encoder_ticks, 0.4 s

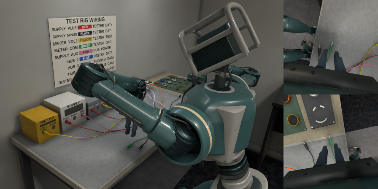R joints 92 97 -85 102 -98 98 -87, 334 -566 74, 1 -16 -99, -100 -1 -1, 21. L joints 121 24 -114 120 -69 78 -1, 340 90 74, -1 16 -99, 100 5 0, 21. Torso joints 266. Base. Camera -198 774 611, 54 -75 -38, -80 -60 4
3097,3146,1083,3204,932,3158,1063,21,3425,2316,755,3409,1263,2932,2036,21,266,0,0,2048

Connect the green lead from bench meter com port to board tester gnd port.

3075,3149,1062,3204,926,3117,1072,21,3404,2300,735,3408,1234,2912,2043,21,267,0,0,2048
